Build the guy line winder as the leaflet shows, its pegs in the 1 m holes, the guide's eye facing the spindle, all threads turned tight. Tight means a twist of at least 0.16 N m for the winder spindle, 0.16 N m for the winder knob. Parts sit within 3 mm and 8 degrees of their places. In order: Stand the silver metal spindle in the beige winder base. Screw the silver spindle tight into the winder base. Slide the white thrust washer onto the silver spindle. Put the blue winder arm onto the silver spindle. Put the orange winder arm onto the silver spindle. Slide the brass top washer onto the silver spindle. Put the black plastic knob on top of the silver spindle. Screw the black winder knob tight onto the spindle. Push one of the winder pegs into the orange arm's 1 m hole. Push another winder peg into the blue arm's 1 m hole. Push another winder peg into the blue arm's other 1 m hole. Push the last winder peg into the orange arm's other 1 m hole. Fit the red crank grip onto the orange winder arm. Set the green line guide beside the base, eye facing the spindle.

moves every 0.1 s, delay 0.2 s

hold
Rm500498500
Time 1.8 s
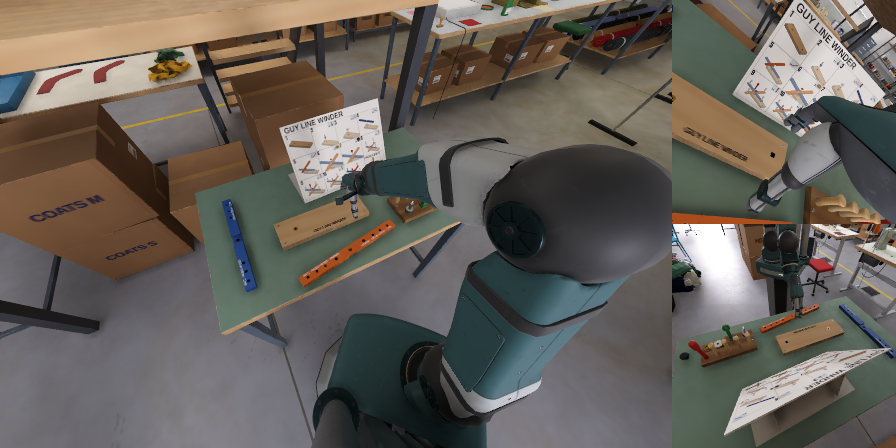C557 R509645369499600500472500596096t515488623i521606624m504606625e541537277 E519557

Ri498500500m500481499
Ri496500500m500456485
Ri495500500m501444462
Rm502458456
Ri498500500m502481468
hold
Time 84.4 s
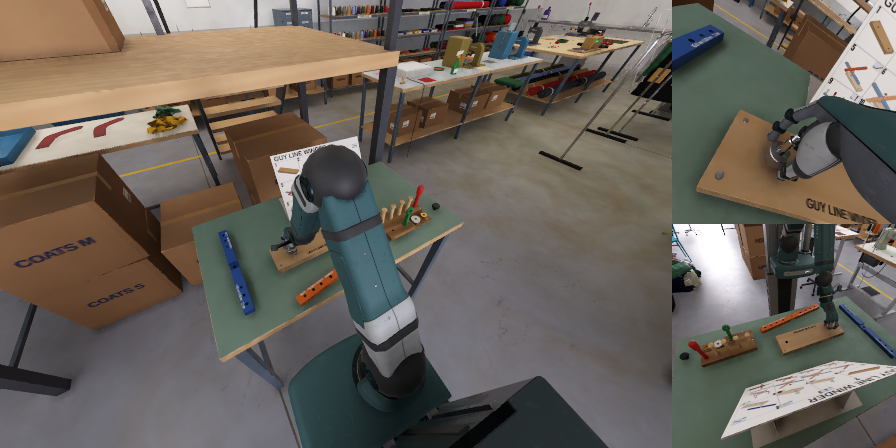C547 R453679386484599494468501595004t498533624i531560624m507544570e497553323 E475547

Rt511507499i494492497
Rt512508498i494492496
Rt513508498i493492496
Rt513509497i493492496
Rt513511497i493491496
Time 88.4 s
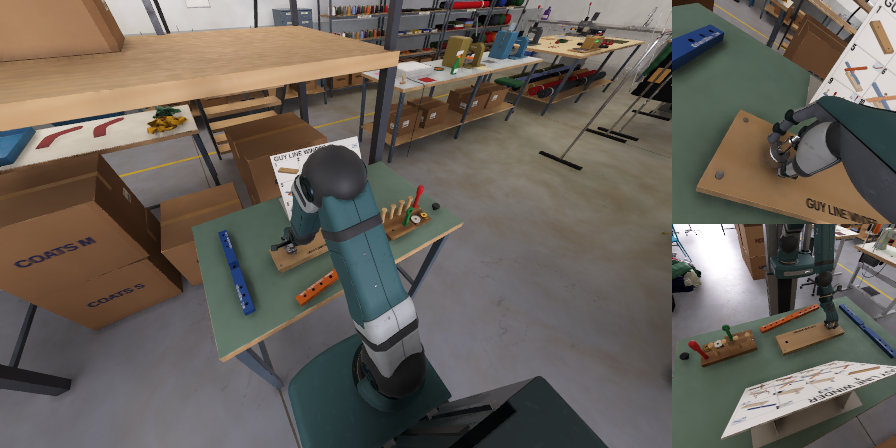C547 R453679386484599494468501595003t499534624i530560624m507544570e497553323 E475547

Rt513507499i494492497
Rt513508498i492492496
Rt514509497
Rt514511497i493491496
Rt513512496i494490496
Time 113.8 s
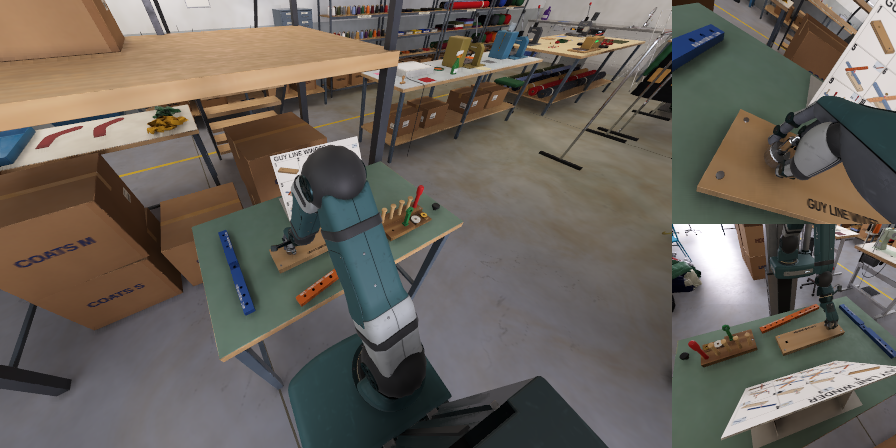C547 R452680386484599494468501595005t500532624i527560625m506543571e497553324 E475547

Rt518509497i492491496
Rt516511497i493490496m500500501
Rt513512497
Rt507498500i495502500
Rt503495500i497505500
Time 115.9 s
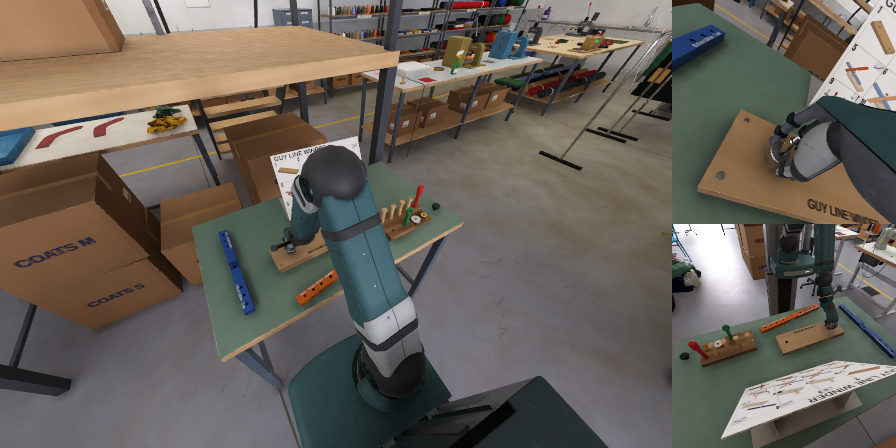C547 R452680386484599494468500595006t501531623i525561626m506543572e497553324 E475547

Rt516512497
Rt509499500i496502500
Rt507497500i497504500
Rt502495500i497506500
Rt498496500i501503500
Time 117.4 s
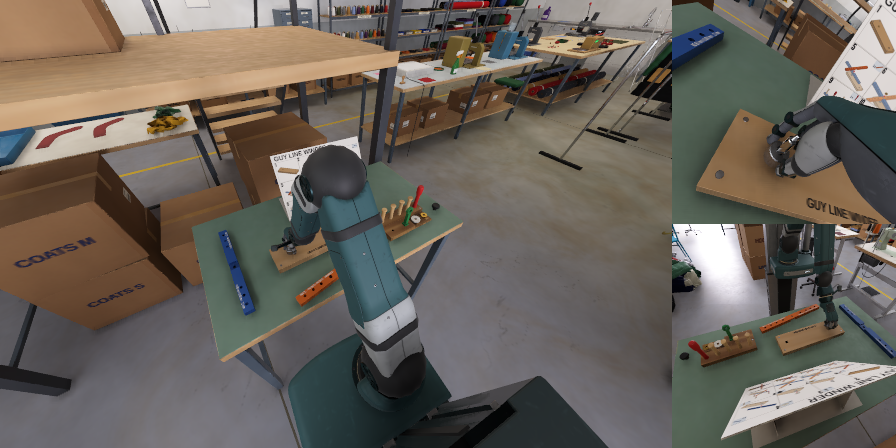C547 R453680386484599494468501595003t500533625i530559626m506544572e497553324 E475547

Rt514507498i493492496
Rt515508498i492492496
Rt517508497i492492496
Rt518509497i493491496
Rt517511497i494490496
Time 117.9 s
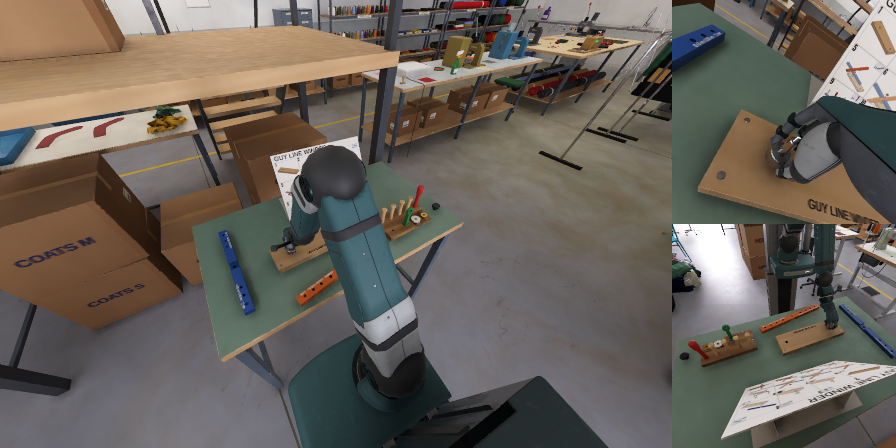C547 R452680385484599494468500595009t503529623i523562625m506544572e497553324 E475547

hold
Rt507510498i498491497
Rt503501499i498499499
Rt502495500i497506500
Rt502494500
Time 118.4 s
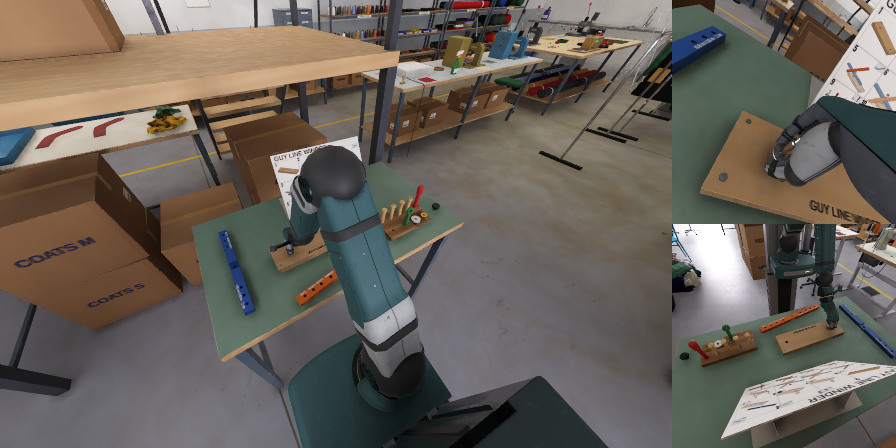C547 R451680385483598494468500595013t515527624i517565625m506544572e497553323 E475547

Rt500496500i499504500
hold
Rt498499500i501501500
Rt501500500i500499500
Rt500501500i500501500m500500501
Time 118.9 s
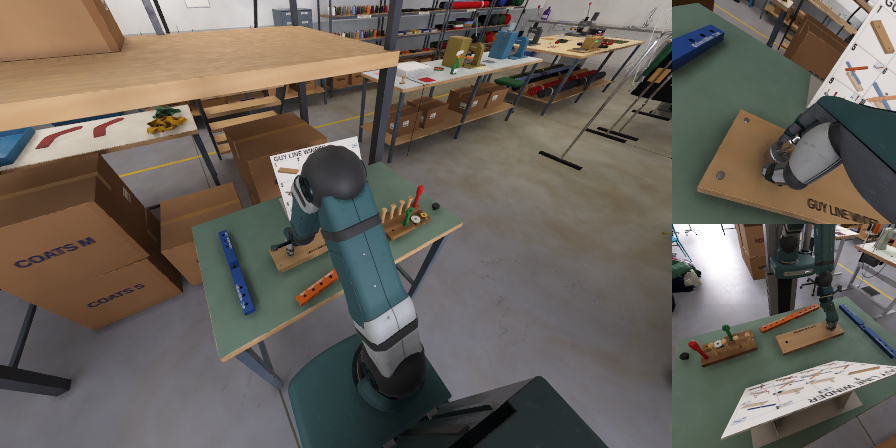C547 R452680386484599494468501595021t516521624i515571625m506544572e497553324 E475547

Rt499501501m500500502
hold
Rt499498500i500502500
Ri500502500m500500501
hold
R500501500t500499500
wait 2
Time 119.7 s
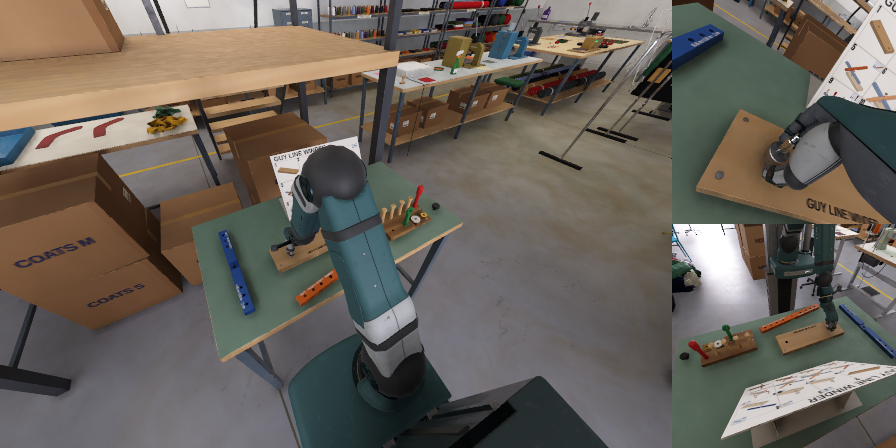C547 R453680386484599494468501595023t515520624i515573625m506543574e497553324 E475547

hold
R500501500
hold
R500501500
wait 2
R500501500
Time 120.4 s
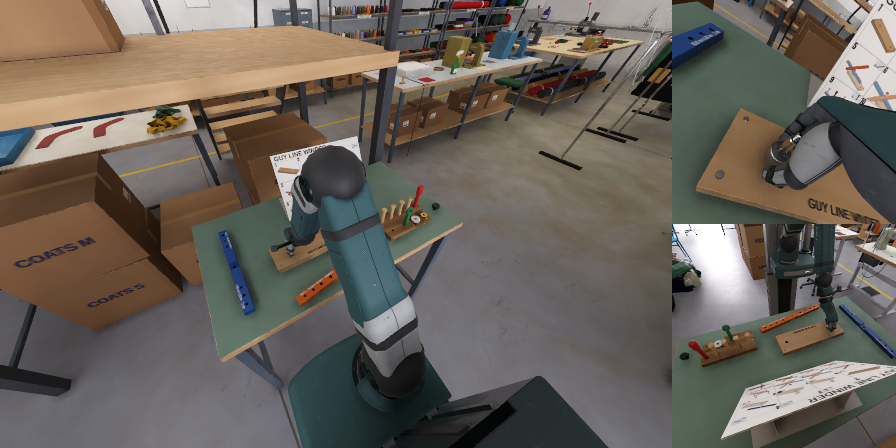C547 R452680386484599494468501595024t515520624i515573625m506543574e497553324 E475547

hold
hold
R500500500
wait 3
R500499500
R500498500
R500498500
R500498500
R501498500
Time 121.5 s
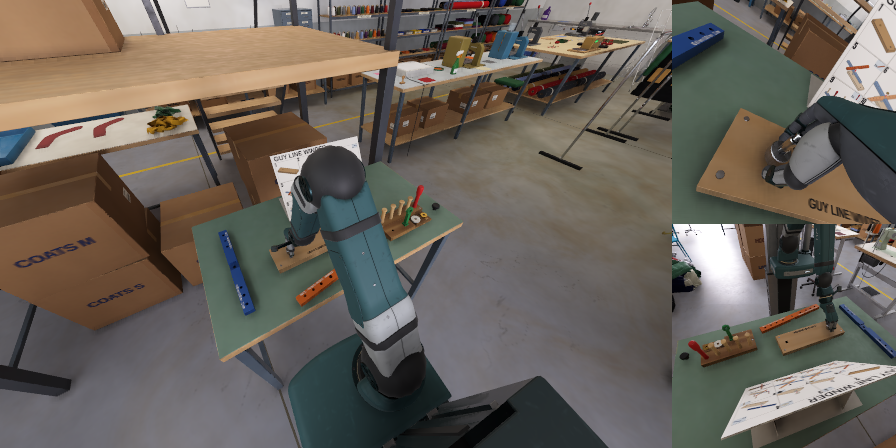C547 R452680386484599494468501595024t515520624i515573625m506543574e497553324 E475547

hold
hold
hold
Rt500505500i500495500
hold
Ri500495500
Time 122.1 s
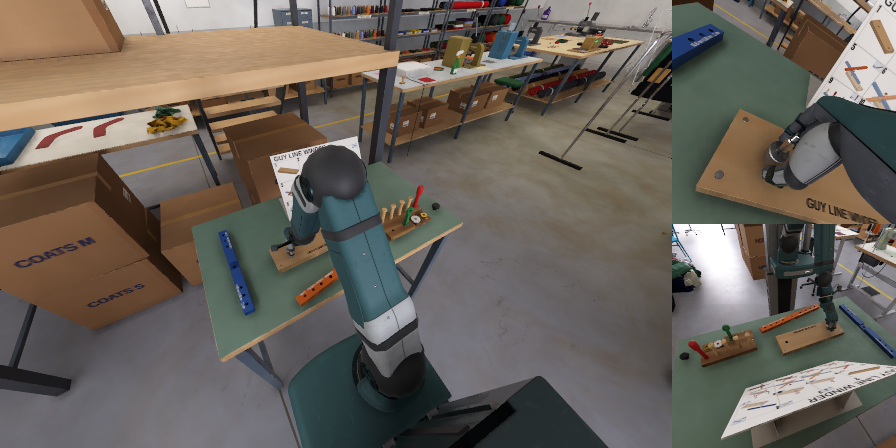C547 R453680386484599494468501595022t515521624i515573625m506543574e497553324 E475547

Rt500504500i500495500
Ri500495500
Rt500499500i500495500
Rt500503499i500496499
Rt501508498i501492497m500500497
Rt501512497i502489496
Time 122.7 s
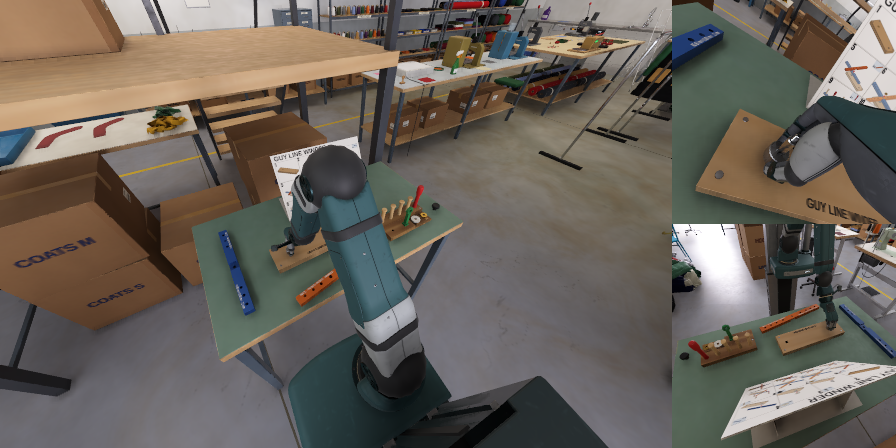C547 R453680386484599494468501595015t515525624i515566626m506543574e497553324 E475547

Rm500500497
Ri501489497m500500497
Rm500500497
Rm500500497
Rm500500497
R500499500
Rm500500497
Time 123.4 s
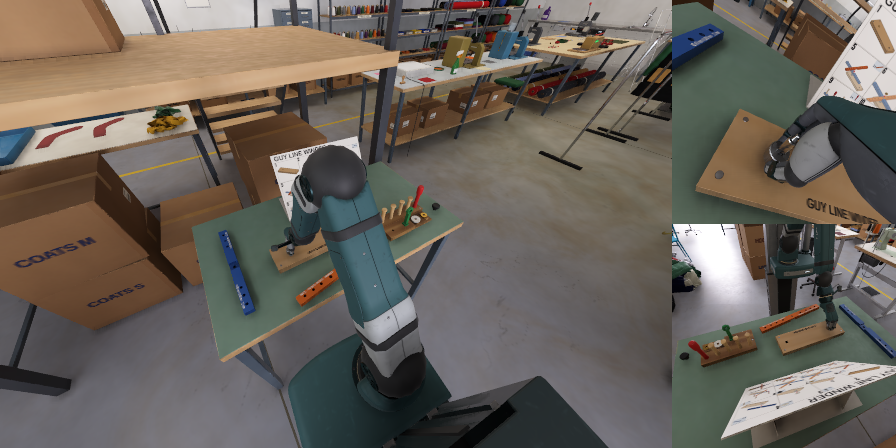C547 R453680386484599494468501595014t515526624i515566625m506544568e497553324 E475547

hold
Rm500500497
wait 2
Rt501506499i501494499m500500502
Rt500496500i500504500m500500503
Rt498495500i502505500m500500504
Rt492497500i507503500m500500503
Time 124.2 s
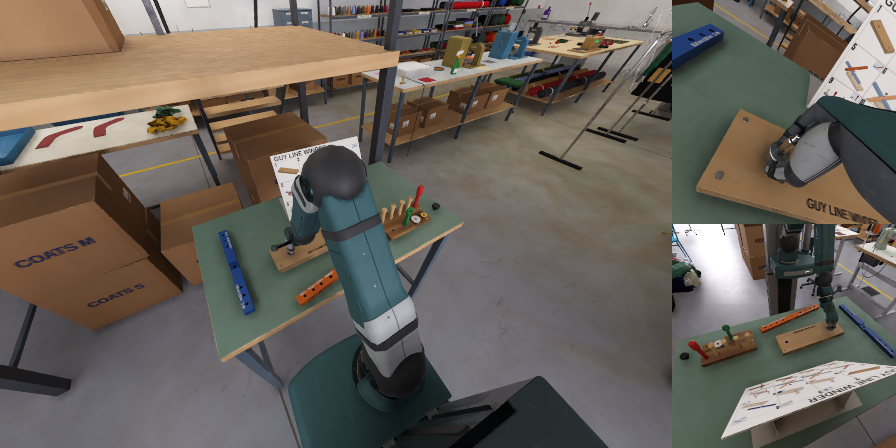C547 R453680386484599494468501595014t515526624i515566625m506544565e497553324 E475547

Rt486502500i513498500m500500503
Rt484507500i515493500
Rt489509500i511491500m500500502
Rt498510500i503490499
Rt506512499i495488497
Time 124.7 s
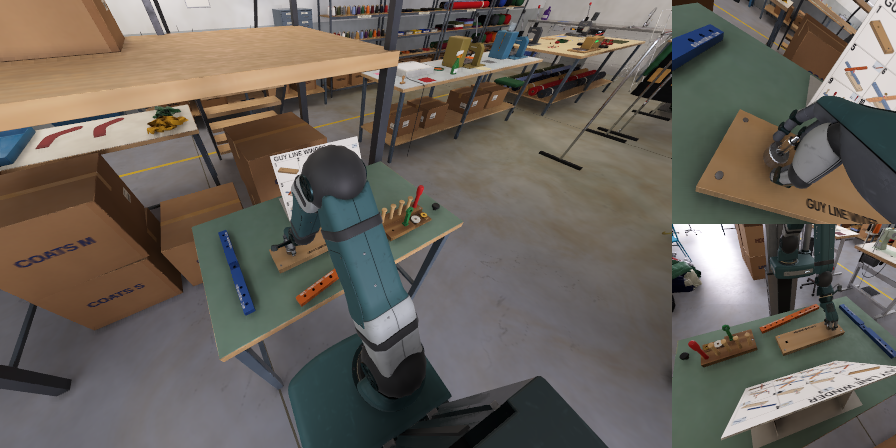C547 R453679386484599494468501595014t500526624i530566625m506543569e497553324 E475547

Rt510513498i492487496m500500501
Rt511508499i494491497
Ri494492497m500500501
Rt512507499i494492497
Rt513507498i493492496
Rt514507498i492492496
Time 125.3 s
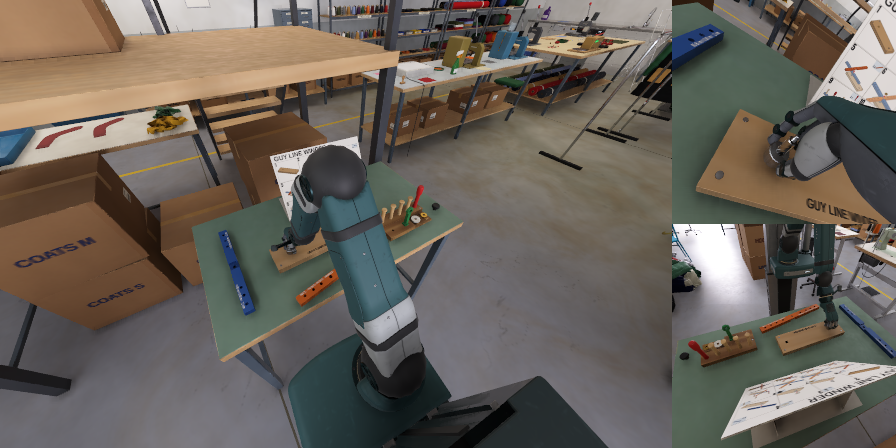C547 R452680386484599494468501595004t500533624i529559625m506543571e497553324 E475547

Rt515508498i492492496m500500501
Rt517508498i493491496
Rt517509498i494490496
Rt517510498i496489497
Rt513496501i496503500
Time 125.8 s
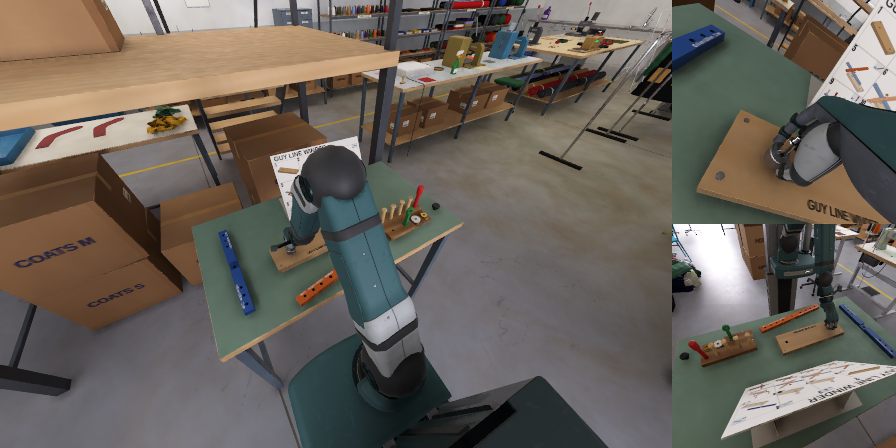C547 R452680386484599494468500595009t502530622i520564625m506543572e497553323 E475547

Rt512493501i498506500
Rt509493501
Rt499497501i505503500
Rt489501500i511499500
Rt484506500i515494500
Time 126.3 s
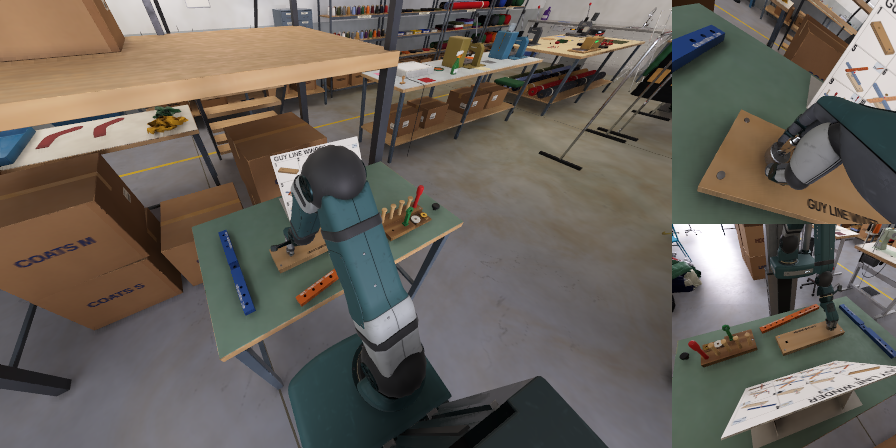C547 R452680386484599494468501595019t514522624i515570625m506543572e497553324 E475547

Rt486508500i514492500
R500500500t494509500i506491500
Rt504511499i498489498
Rt510513499i493487497
Rt511509500i493490497
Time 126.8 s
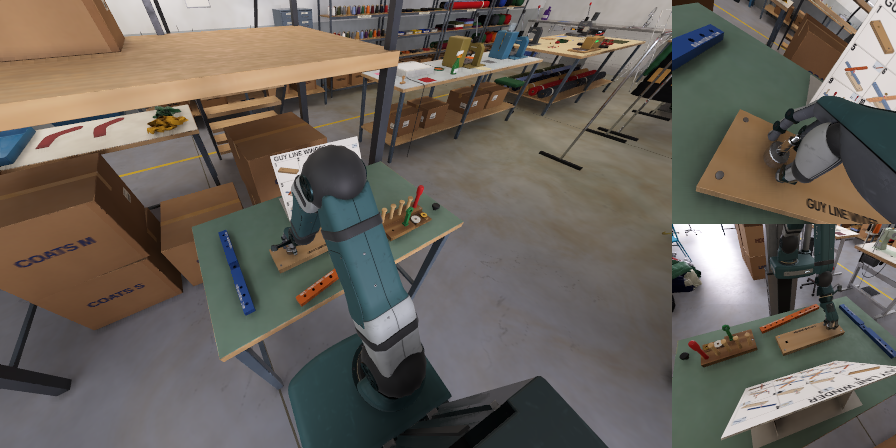C547 R452680386484599494468501595007t497530624i532561625m506543572e497553324 E475547

Rt511507500
Rt511507499i494492497
Rt512507498i493492496
Rt514507498i493492496
Rt515508498i492492496
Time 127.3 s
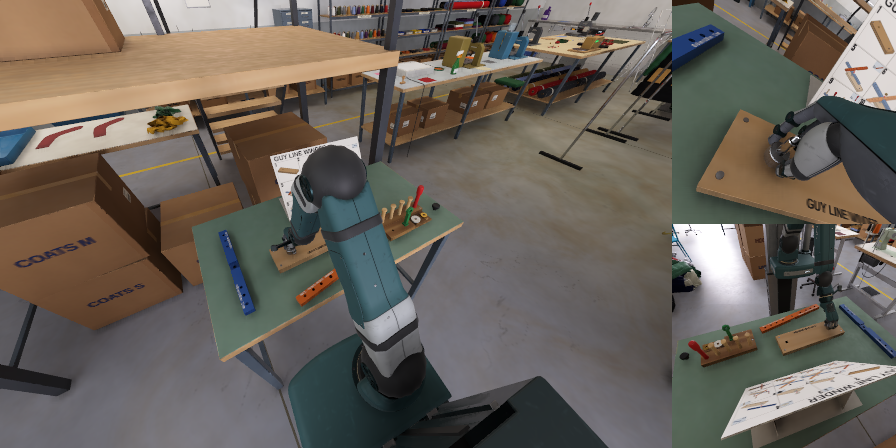C547 R452680386484599494468501595004t500532623i528560625m506543572e497553324 E475547

Rt517508498i493492496
Ri493491496
Rt517510498i495490496
Rt511511498i497489497
Rt510506499i498494498
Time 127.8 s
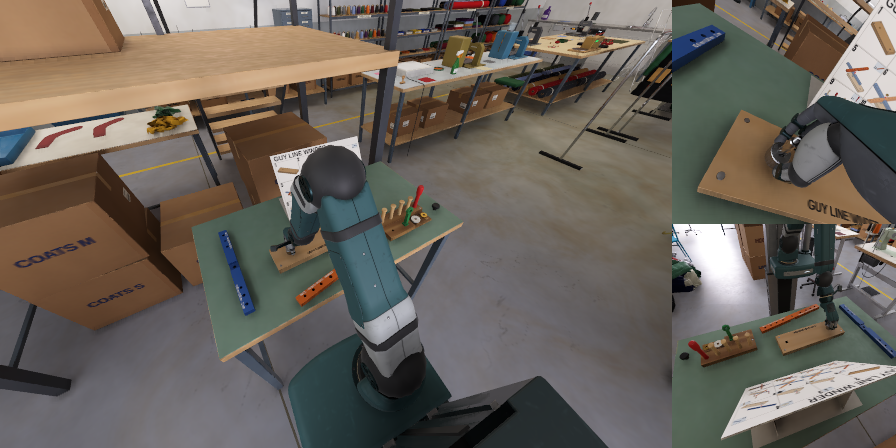C547 R452680385484599494468500595011t505528623i518564625m506543572e497553324 E475547

Rt510497501i499502500
Rt509494501i499505500
Rt506495500
hold
hold
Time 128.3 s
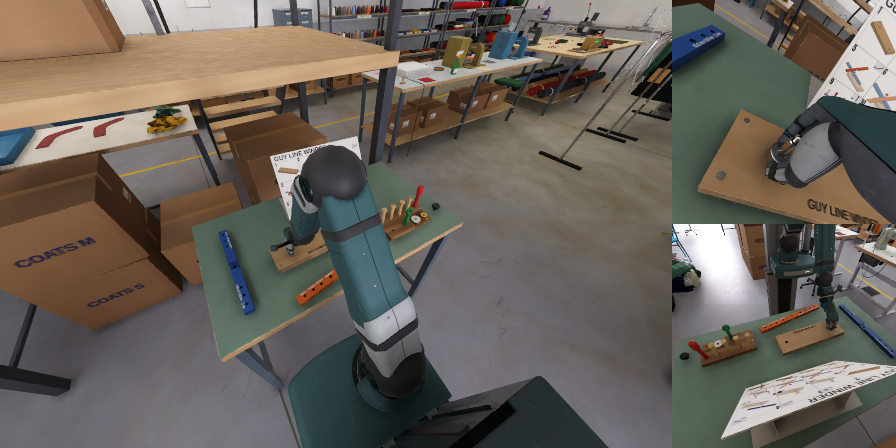C547 R452680386484599494468501595019t515523624i516569625m506543572e497553324 E475547

hold
hold
Rt500501500i500501500m500500502
Rt500501501
Rt500499501i500503500
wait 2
R500501500
hold
R500501500
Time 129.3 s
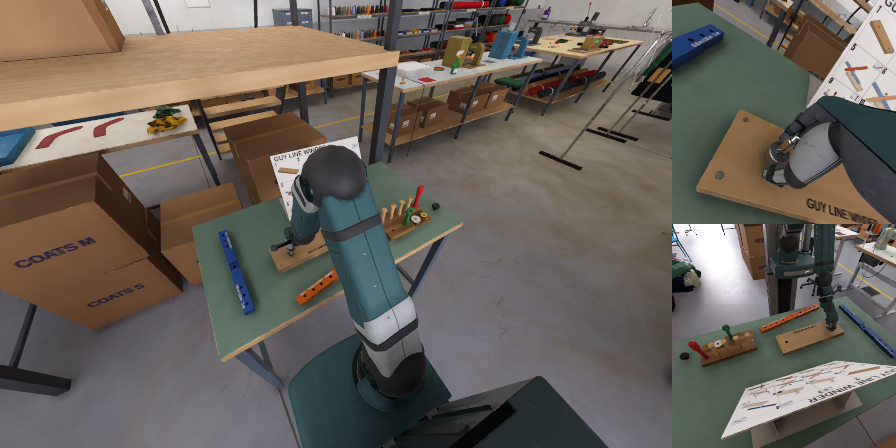C547 R452680386484599494468501595023t515521624i515573625m506543574e497553324 E475547

hold
hold
R500501500
hold
hold
R500500500
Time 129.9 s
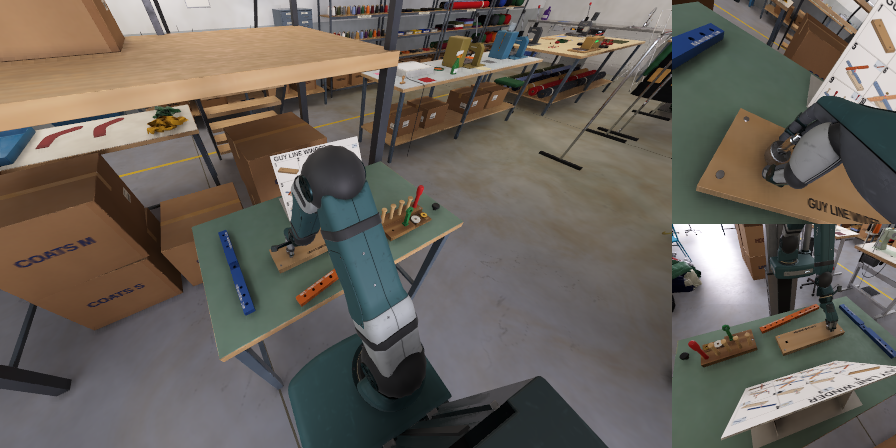C547 R452680386484599494468501595023t515521624i515573625m506543574e497553324 E475547

R500501500
hold
hold
R500500500
hold
R500501500
hold
hold
R500500500
hold
Rt501499500
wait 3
Rt500505500i500496500
